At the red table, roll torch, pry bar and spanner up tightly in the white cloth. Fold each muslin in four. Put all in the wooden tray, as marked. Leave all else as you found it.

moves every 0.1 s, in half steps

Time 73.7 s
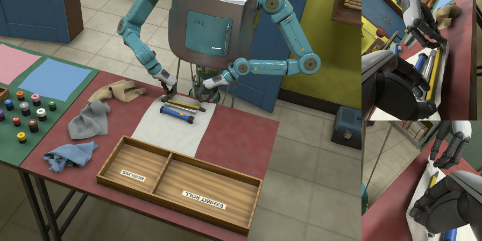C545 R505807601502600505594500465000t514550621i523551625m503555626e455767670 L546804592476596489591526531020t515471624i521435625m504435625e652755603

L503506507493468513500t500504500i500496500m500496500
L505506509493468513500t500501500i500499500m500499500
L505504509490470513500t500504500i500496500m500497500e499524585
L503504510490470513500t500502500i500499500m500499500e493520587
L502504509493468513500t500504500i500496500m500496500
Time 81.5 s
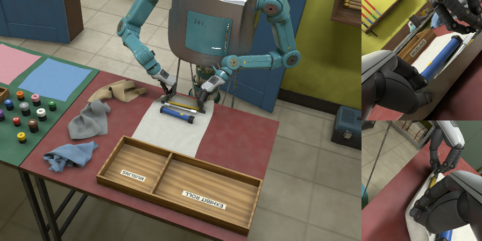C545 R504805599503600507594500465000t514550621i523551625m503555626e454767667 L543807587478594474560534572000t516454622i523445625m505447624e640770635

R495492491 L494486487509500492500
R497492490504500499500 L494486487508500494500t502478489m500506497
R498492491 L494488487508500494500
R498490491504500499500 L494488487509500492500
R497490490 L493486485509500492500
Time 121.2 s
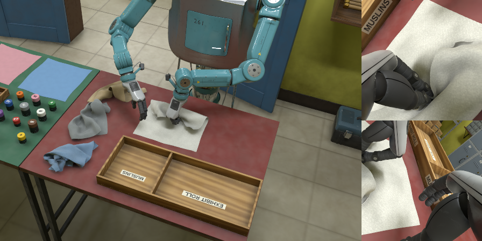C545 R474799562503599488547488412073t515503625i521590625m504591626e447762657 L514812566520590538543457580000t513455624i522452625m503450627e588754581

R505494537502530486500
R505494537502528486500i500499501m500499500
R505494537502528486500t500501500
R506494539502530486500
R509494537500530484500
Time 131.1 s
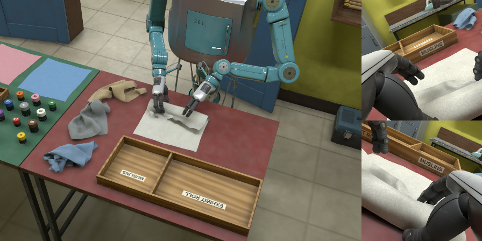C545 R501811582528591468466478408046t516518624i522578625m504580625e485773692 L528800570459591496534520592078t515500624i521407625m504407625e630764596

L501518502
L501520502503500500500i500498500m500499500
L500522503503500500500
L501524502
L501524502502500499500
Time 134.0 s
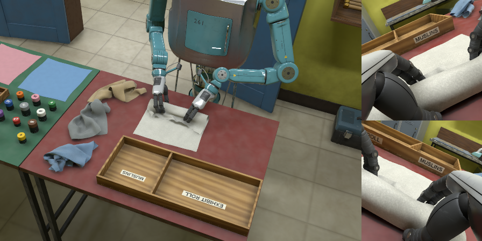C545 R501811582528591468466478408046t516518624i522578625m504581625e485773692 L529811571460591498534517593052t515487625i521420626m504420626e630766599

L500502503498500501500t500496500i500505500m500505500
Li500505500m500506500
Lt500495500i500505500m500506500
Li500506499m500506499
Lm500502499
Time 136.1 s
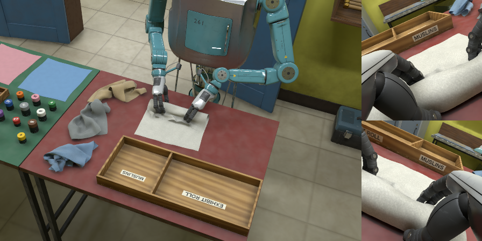C545 R501811582530591473466484408046t515518624i522577625m504580625e484773691 L528811571461592503535512593046t515485625i521424625m504422626e630766598

R496500495522500492500 L498496494519500492500
R495500494525500493500 L497496493521500491500
R497500493525500493500i499487498 L497494493524500491500m501511498
R498500494524502491500m500492499 L499494493524500491500
R496500495524500491500t502520495i499487498 L499496493524500491500t501482496i500511498
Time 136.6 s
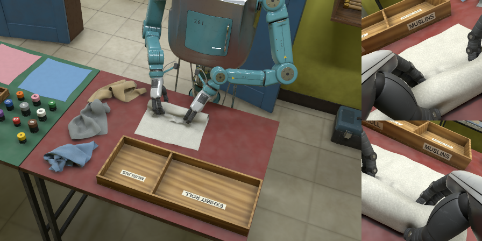C545 R501810581537592491465505406042t515520625i522575625m504580625e481775681 L528810570468592521535491593041t516482624i521427625m504424626e626763592

R496498495525500493500t501516496i499490498m500493499 L499496493522500492500t500488498i500507499m500508498
R496500495527500491500t501511498i499494499m500495499 L499496493521500491500t500493499i500503500m500506499
R496498495527500491500t500507499i499496500m500496500 L498496491522500490500
R496496495524500491500 L498494491524500491500t500491499i500504500e480482472
R497496493524500491500e477496452 L498492491524498491500t500489498i500505499
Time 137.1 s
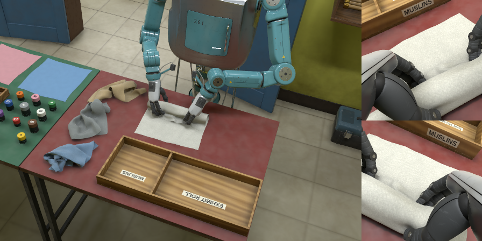C545 R500809580544589510466527410043t515520624i522575626m504579626e479776669 L528808569475588540533469589042t515483625i521427625m505424626e621759585

R497494493524500491500e464492449 L498492491522498492500t500488498i499506499m500507498
R495494494524500491500t501508499m500496499e473492450 L495492491522500492500t501487498i499507499
R497494493524500491500t501510499i499495499 L497494493524502491500t501486498i499508499m500508498
R497494493524500491500t501511498i499494499m500495499 L498494491524500491500t501485498
R497494493524500491500t501512498 L498492491522500492500t501484497i500509498m500509498
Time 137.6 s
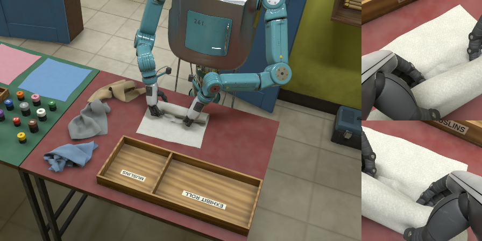C545 R500807579551581529470548418041t515520625i521574625m504579626e474774657 L527807568481579558530449580041t514482624i521428626m505424626e615756580

R497494493522500492500t501513498i500493499m500494499e486488457 L498492491521500491500t502483497i500510498
R497494493522500492500i500492499e476484458 L498494491522500490500t502482496i500510497m500511497
R497494493522502492500t501514497i500492498m500492498e482484458 L498494491522498490500t502481496i500510498
R497496493522502492500t501515496i499492498e490486459 L498494491522498492500t502481496m500513496
R497496493524500491500t501515496i499493498m500491498e489484460 L499496493522500492500t502484496i500506499m500511497
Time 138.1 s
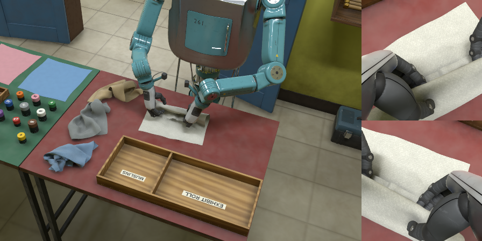C545 R499805577557570544473566430022t516533622i521566624m504574624e470771645 L527805567486567573526431568013t516464621i521439623m505434624e608753577

R497496493524500491500t500506499i500497500m500496500e483480460 L498496494524500491500t501496500i500502500m500505500
R497496493522500492500t499498501i500501501m500498500e487480462 L497496493522500490500t500503502i500499501
R497496493522500492500t499496502e488478463 L498496494521500491500t499507503i500497502
R498494494521500491500t499495502e485476463 L498496494521500491500t499505502i500499501
R497494493521500491500m500499500e481474464 L498498494522500492500m500502501
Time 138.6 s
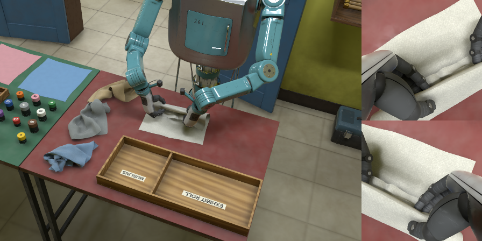C545 R499803576562554557480581445023t515531623i521566624m504572624e467765635 L526803565491551585519417552015t515468623i521438625m505437624e599750575

R497496493522500492500e484472461 L498496494522500492500t500502501
R497496493522500492500e487472462 L498498494521500491500
R498498494521500491500e490472465 L498500494521500491500
R499502496519500492500t500499500e492474468 L496504495518500493500i500500501
R499508496i500501501m500499501 L497506497510500497500
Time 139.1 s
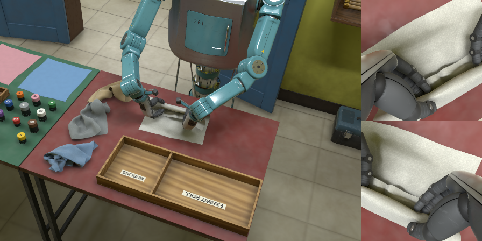C545 R498803575565538566486591462024t515530624i521566624m504571624e463758625 L526803564494535593514408536016t515469624i521439625m505439625e587745574

R499512498e495490491 L500510497
R500512500t500498500e496496498 L502512499m499501500
R499510498500502500500t500499500 L500512500
hold
R500502500
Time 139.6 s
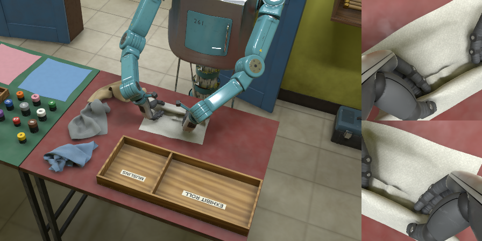C545 R498805574565538566486591462026t515528624i521567625m504571625e463757624 L526805564494535594514407535015t515469624i521439625m504441625e584744574

hold
hold
hold
R494494492494496499500 L496496495494502499500
R487488487486492498500i500501500 L492492491488504502500m500498501
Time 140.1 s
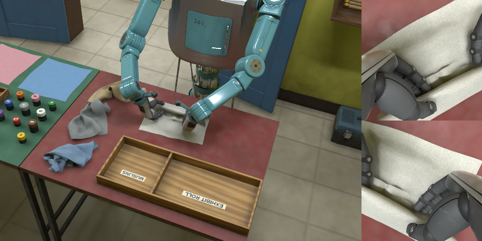C545 R497804573564539566487590459026t515528624i521567625m504571625e463756624 L525804563495538593514408538015t515469624i521439625m504440625e584744574

R482484481478490498500t500498501 L489486486478506505500i500499500m500497500
R481482479473486496500t500496501i500503500 L489486486474508506500t500499500m500498500
R481482479473484496500t500493501i500505500m500503500 L488486489474508506500
R482486481473482496500t500496500i500502500m500501500 L489490493475508504500t500498500i500501500m500501500
R485490484475478494500t500494500i500505500m500504500 L489494496478508505500t500497499i500503499
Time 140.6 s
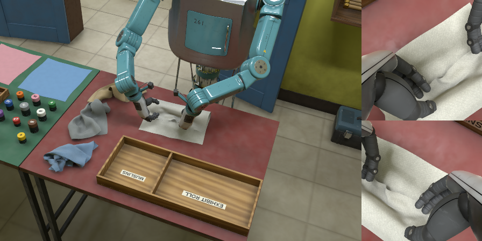C545 R492801568556553564497578438034t515523625i521571625m504572625e459755625 L522802560499557582521420556015t515468624i521438625m504438625e589745573

R490494488478476495500t500498500i500501500m500501500 L492496499481508505500t500499500i500502500
R491496489478476495500t500495500i500505500m500504500 L491498502484508505500t500498500i500502500
R491496489478476495500t500498500i500501500m500501500 L491498502484506505500t500495499i500503499m500502499
R490494490478476495500t500495500i500504500m500504500 L491498502484506505500t500501500i500501500m501500500
R491496492478476495500t501498500i500501500m500501500 L493500503484508505500t500497499i500503499m500502500
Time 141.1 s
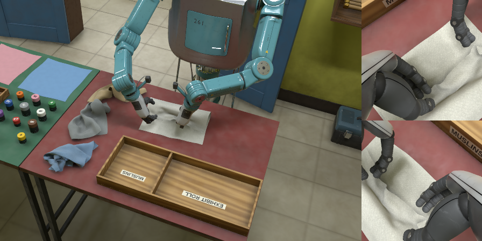C545 R489800565545563563516564425044t515517625i521576625m504576626e457754625 L520802560501570572529431566009t515465623i521442625m504440625e593746573

R492496491478476495500t501496500i500504500m500504500 L493500503485508504500t500501501i500499501m500501501
R492496491477476493500t500499500i500502500m500501500 L493500503485506504500t500498500i500501500m500501500
R491496492475476494500t500496500i500504500m500504500 L491498502484506505500t500502501i500499501m500501500
R491496492476476496500t500498500i500502500m500502500 L493500503484508505500t500499500i500502500m500501500
R491496492478476495500t500496500i500504500m500504500 L493500503483508504500t500495499i500504499m500503500
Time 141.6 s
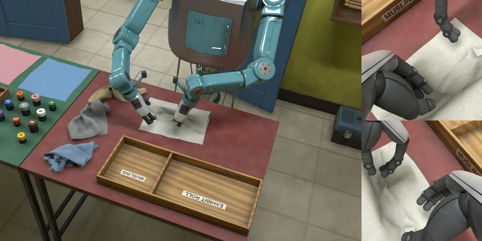C545 R487799563534575557537545419052t515514625i521580625m504580626e456753626 L518802560503579561536443573008t516465624i521443625m504441625e595747573

R491496492478476495500t500498500i500502500m500501500 L493500503483508504500t499500500i500501500m501500500e509498495
R491496492478476495500t500496500i500504500m500504500 L493498503484506505500t500497499i500502499m500501499
R494496492478476495500t500498500i500502500m500502500 L491498502484506505500t500501501i500499501m500501500
R495496491478476495500t500496500i500503500m500504500 L493502503485508504500t500499500i500501500
R498498491479474496500i500502500 L493504503485508504500t500501501i500499501
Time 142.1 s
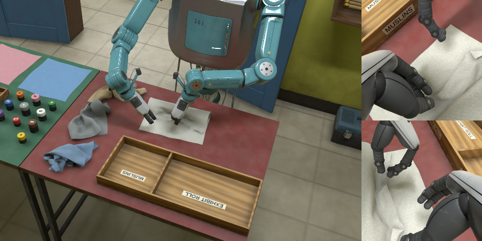C545 R484798560526584548557527422060t515509625i521584626m504585626e454753626 L516802561503588548543456579004t515463624i521444625m504443625e597747573

R501502489479474499500t500496500i500503500m500503500 L492504506486504501500t500498500i500502500
R507504487480474501500i500503500m500503500 L492506506486502498500t500500501i500499500
R510504487480474501500t500497500i500503500m500503500 L492508506486504496500i500500499
R513504487478474502500t500497500i500503500m500503500 L493510508486504496500i500500499
R513506487478474502500t500497500i500503500m500503500 L492510506486502496500t500499500i500501500m500501500
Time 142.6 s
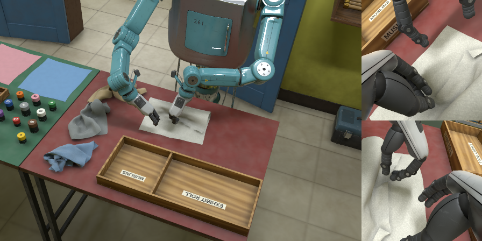C545 R486800556515592536574513434069t515505625i521589626m504589626e456752624 L514805562506593536545465582003t515463625i521445625m504444625e596748573

R513506487480474501500t500497500i500503500m500503500 L493512508486502496500t500496499m500502500
R513506487480474501500t500497500i500503500m500503500 L492510506486502496500t500494499i500503500m500505500
R513506487478474502500t500496500i500504500m500503500 L493510508486504496500t500495500i500504500
R514506486478474502500 L495510507486504496500t500498500m500502500
R517508486481474502500t500497500m500503500 L495512507489502496500t500495498i500503499m500501499
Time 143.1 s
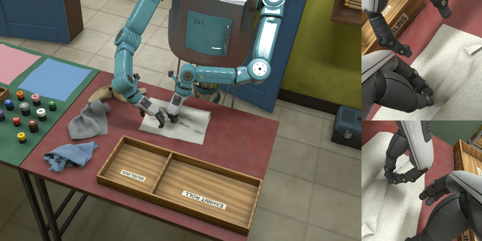C545 R489802552507598520588503452078t515500625i521594626m504593626e458752622 L513808563511596524546474585000t515458625i521447626m504448625e593749575

R527514486486480501500i500501500 L496512508493502498500t501487495i499508497m500504498
R534518485490486500500i500502500 L499512508t501487495i499508497
R541520485494490499500t500499500 L502512509497500500500t502483493i499511495m500505498
R544520485497490500500m500501500 L503512507t503482493i499512495m500505498
R541520485496492501500 L503510507500500500500
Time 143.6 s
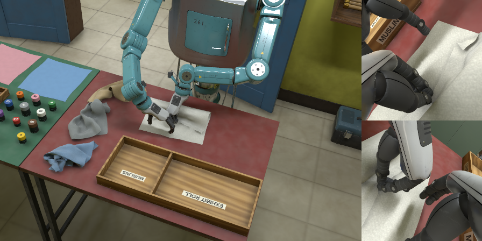C545 R499807548505599514593501464082t515498625i521596626m504595626e465752617 L513811565512597521546476585000t514455623i522448625m504450624e592751576

R534520488494494502500 L502508506t503483493
R523522494494496502500 Li498512495
R514522499493498501500
R508518501493500501500
R504512502
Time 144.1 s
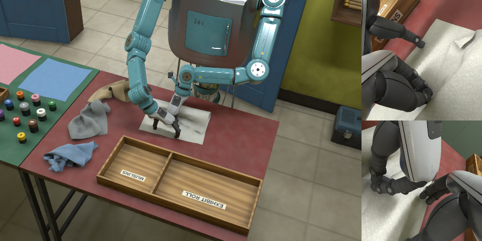C545 R504812547503600509594500466083t515498625i521596626m504595626e469753616 L513812566512597521546476585000t514454623i521447625m504450625e592751577

R500506500498500501500
R500504500498500501500
hold
hold
hold
R500504500m500501500
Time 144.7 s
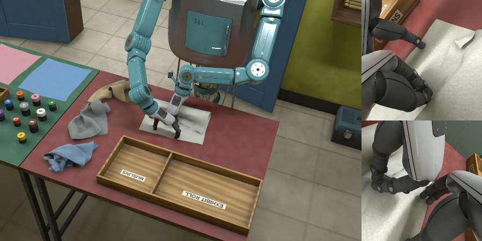C545 R504812547503600508594500466083t515498625i521596626m504595626e469754617 L513811566512597521546476585000t514454623i521447625m503450625e592751577

R500508500
R500510503 L500502500
R500510503m500501500
R500512503
hold
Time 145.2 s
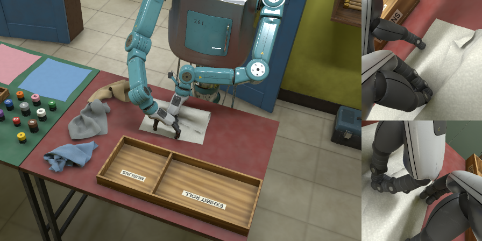C545 R504813546504600507594499466083t515498625i521596626m504595624e470754617 L513812566512597521546476585000t514454623i521447625m503450625e592751577

Rm500502501
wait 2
R498512501t501500499 L500500500503500497500
R497512497 L501500502507500497500
R496512495503500503500 L501500502511500494500
R497512493m498503502 L501502502513500494500
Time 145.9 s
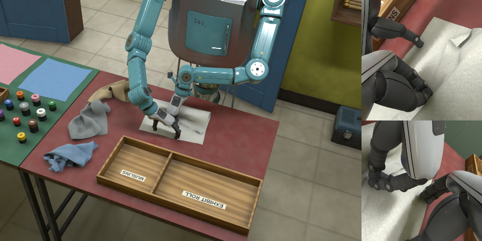C545 R504813546504600507594499466083t516498624i521596626m506595625e470754616 L513812567514596526545471584000t514454623i521447625m503450625e591751577

R497512493502500506500 L501502502513500494500
R494512492t499500501 L501500502512500493500
R494512492502502506500m496503501 L498500501512500493500i499513494
R492514491 L498500501509498495500
R492514491 L501498502507500497500
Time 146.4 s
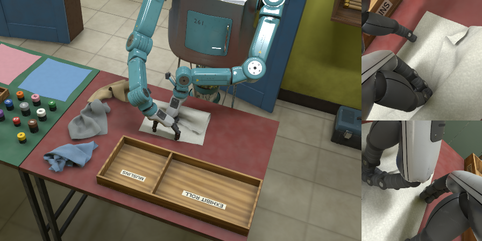C545 R503813544504600507594499466084t515498625i521596626m506597625e471752614 L514811567519591536543460581000t513454623i520448625m503450625e588750577

R494512492502502506500m495501501 L501496502506500498500
R495512491501502507500t500502500i500499500m497499500 L500496500504500499500
R494512489t500506501i500496501m498497501 L499496498503500497500
R492512491499502506500t500508501i500495501m499496501 L500496500503500497500
R492512491m499496501 L500496500504500499500
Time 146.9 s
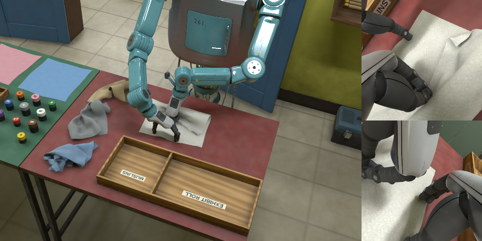C545 R503813542503600505594499466079t516501625i521592626m506597625e472750613 L514810568521590539542456579000t513454623i520447625m503450625e587749577

R492512493t499504500i500499500 L500496500504500499500
R494514492t499502500m498498501 L500496500503500497500
R492514491t499500500 L501496502503500497500
R492512491501502504500 L501496502
R491514492498502504500t498499499i500502499 L501496502503500497500
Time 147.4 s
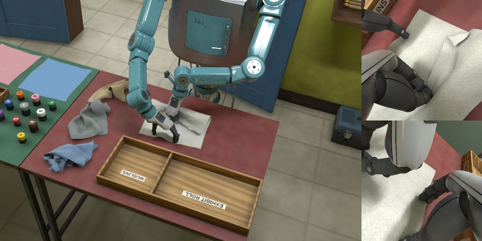C545 R502813540502600505594500466076t517502625i521591626m506596625e474748610 L514809569522588542542453578000t513454623i520447625m503450625e587748576

R491514492t498499499 L501496502
R492512493t498498499
Rt498500500m498498501 L500500500
Ri500499500
hold
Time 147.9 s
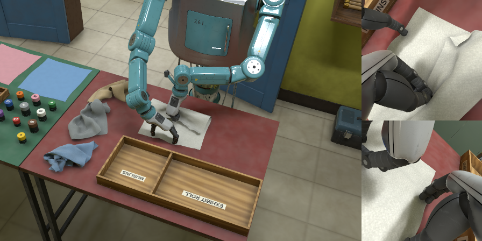C545 R502813538502600504594499466079t516501625i521593625m507596625e474748610 L514808569523588542541452577000t513454623i520447625m503450625e587748576

hold
hold
hold
L501502504
Rt499500500 L502502506e503496497
L502502506
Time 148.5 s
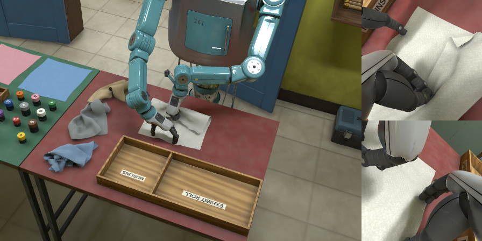C545 R502813538502600504594499466079t516501625i521592625m507596625e474748610 L515808570523588542541452577000t513453623i520447625m503450625e587748576

L502500506
L503502507
L502502506
L502504506
R494512499 L503504507
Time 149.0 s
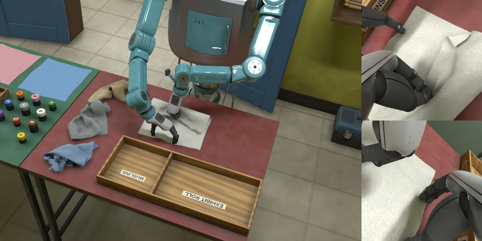C545 R502813538502600504594499466079t516500625i521592625m507596625e474747610 L515808571523588542541452577000t513453623i520447625m503450625e588748576

L502504509
L502504509
L502504506
L502504506
L503504507
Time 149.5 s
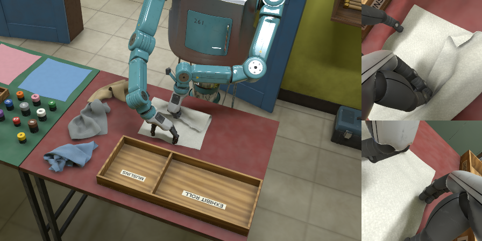C545 R502813538502600504594499466079t516500625i521592625m507596625e474747610 L516808573523588542541452577000t513453623i520447625m503450625e588749576

L503504507
R499502498500500500500 L499502496
L498504494
hold
R499502498
